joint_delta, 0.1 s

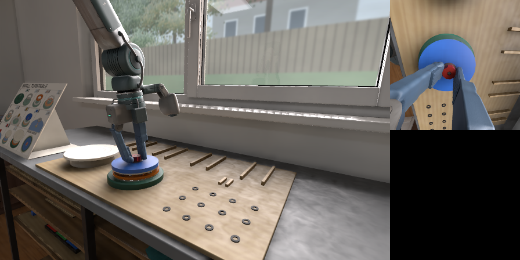R joints 12 19 125 -6 28 113, 480 -106 72, 13 -8 -99, 86 -48 15, 25. Torso joints 101. Camera 14 -411 251, 94 30 -19, 31 -95 3

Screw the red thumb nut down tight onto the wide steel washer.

R486506490445531844489
